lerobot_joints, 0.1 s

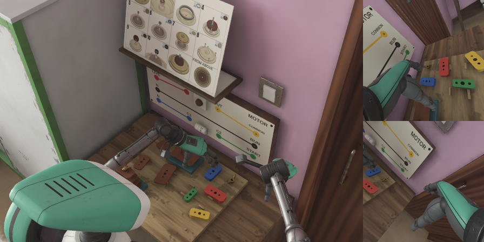R joints -10 118 22 115 91 -51 43, 506 -307 273, 0 0 -100, 100 0 0, 96, tips 15 -12 123, 21 106 124, 4 106 125, -13 107 122, -28 104 102. L joints 54 12 -35 77 60 -75 -37, 584 -8 110, 7 -10 -99, -35 93 -12, 96, tips 15 12 123, 24 -106 124, 6 -106 126, -10 -40 66, -21 -39 59. Torso joints 254. Base. Camera -306 -464 1385, 60 35 -72, 48 -88 -3
{"right_j1.pos": -10.4, "right_j2.pos": 118.0, "right_j3.pos": 21.7, "right_j4.pos": 114.8, "right_j5.pos": 91.2, "right_j6.pos": -51.4, "right_j7.pos": 42.5, "right_grip.pos": 100, "right_thumb_x.pos": 14.9, "right_thumb_y.pos": -12.0, "right_thumb_z.pos": 123.1, "right_index_x.pos": 21.1, "right_index_y.pos": 105.6, "right_index_z.pos": 124.2, "right_middle_x.pos": 3.9, "right_middle_y.pos": 106.3, "right_middle_z.pos": 125.3, "right_ring_x.pos": -12.5, "right_ring_y.pos": 106.7, "right_ring_z.pos": 121.6, "right_little_x.pos": -28.1, "right_little_y.pos": 104.3, "right_little_z.pos": 102.2, "left_j1.pos": 53.9, "left_j2.pos": 12.2, "left_j3.pos": -34.6, "left_j4.pos": 77.1, "left_j5.pos": 59.8, "left_j6.pos": -74.6, "left_j7.pos": -36.6, "left_grip.pos": 100, "left_thumb_x.pos": 15.0, "left_thumb_y.pos": 11.9, "left_thumb_z.pos": 123.0, "left_index_x.pos": 23.7, "left_index_y.pos": -106.0, "left_index_z.pos": 124.2, "left_middle_x.pos": 6.4, "left_middle_y.pos": -106.4, "left_middle_z.pos": 125.5, "left_ring_x.pos": -9.7, "left_ring_y.pos": -40.4, "left_ring_z.pos": 65.9, "left_little_x.pos": -21.4, "left_little_y.pos": -39.0, "left_little_z.pos": 59.4, "t1.pos": 253.9, "forward.pos": 0.0, "left.pos": 0.0, "turn_left.pos": 0.0}

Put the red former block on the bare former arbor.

{"right_j1.pos": -10.4, "right_j2.pos": 118.0, "right_j3.pos": 21.7, "right_j4.pos": 114.8, "right_j5.pos": 91.2, "right_j6.pos": -51.4, "right_j7.pos": 42.5, "right_grip.pos": 100, "right_thumb_x.pos": 14.9, "right_thumb_y.pos": -12.0, "right_thumb_z.pos": 123.1, "right_index_x.pos": 21.1, "right_index_y.pos": 105.6, "right_index_z.pos": 124.2, "right_middle_x.pos": 3.9, "right_middle_y.pos": 106.3, "right_middle_z.pos": 125.3, "right_ring_x.pos": -12.6, "right_ring_y.pos": 106.7, "right_ring_z.pos": 121.6, "right_little_x.pos": -28.2, "right_little_y.pos": 104.3, "right_little_z.pos": 102.2, "left_j1.pos": 55.9, "left_j2.pos": 10.2, "left_j3.pos": -39.6, "left_j4.pos": 74.3, "left_j5.pos": 63.0, "left_j6.pos": -74.5, "left_j7.pos": -43.8, "left_grip.pos": 100, "left_thumb_x.pos": 15.4, "left_thumb_y.pos": 11.2, "left_thumb_z.pos": 123.5, "left_index_x.pos": 23.6, "left_index_y.pos": -106.2, "left_index_z.pos": 124.3, "left_middle_x.pos": 6.5, "left_middle_y.pos": -106.6, "left_middle_z.pos": 125.3, "left_ring_x.pos": -9.8, "left_ring_y.pos": -40.6, "left_ring_z.pos": 65.2, "left_little_x.pos": -21.3, "left_little_y.pos": -39.1, "left_little_z.pos": 58.9, "t1.pos": 253.9, "forward.pos": -0.1, "left.pos": 0.0, "turn_left.pos": 0.0}
